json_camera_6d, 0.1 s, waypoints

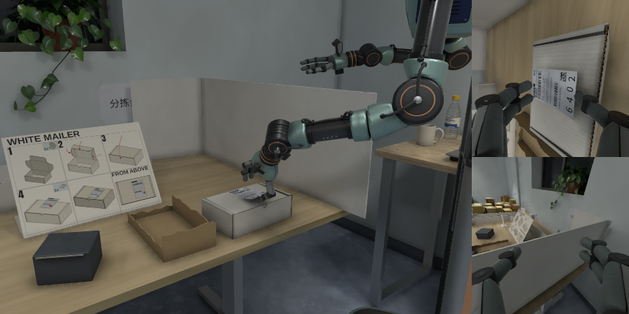R 269 -334 1399, -98 19 8, -1 -42 91, 92, tips 0 -55 146, 12 54 147, -12 54 147. L 58 86 1114, -22 57 79, 50 76 -41, 63, tips 0 44 142, 12 -36 146, -12 -35 146. Base. Camera 495, -1 -96 -27
{"right": {"position": [0.269, -0.334, 1.399], "rotation": [-0.208, -0.888, -0.410, -0.007, -0.418, 0.908], "gripper": 0.092, "thumb": [0.000, -0.055, 0.146], "index": [0.012, 0.054, 0.147], "middle": [-0.012, 0.054, 0.147]}, "left": {"position": [0.058, 0.086, 1.114], "rotation": [0.838, -0.305, 0.453, 0.500, 0.761, -0.413], "gripper": 0.063, "thumb": [0.000, 0.044, 0.142], "index": [0.012, -0.036, 0.146], "middle": [-0.012, -0.035, 0.146]}, "base": [0.000, 0.000, 0.000]}

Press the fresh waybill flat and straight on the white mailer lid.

{"right": {"position": [0.268, -0.334, 1.398], "rotation": [-0.214, -0.885, -0.413, -0.009, -0.421, 0.907], "gripper": 0.092, "thumb": [0.000, -0.055, 0.146], "index": [0.012, 0.054, 0.147], "middle": [-0.012, 0.054, 0.147]}, "left": {"position": [0.056, 0.089, 1.116], "rotation": [0.827, -0.320, 0.463, 0.537, 0.692, -0.482], "gripper": 0.074, "thumb": [0.000, 0.054, 0.141], "index": [0.012, -0.037, 0.146], "middle": [-0.012, -0.037, 0.146]}, "base": [0.000, 0.000, 0.000]}
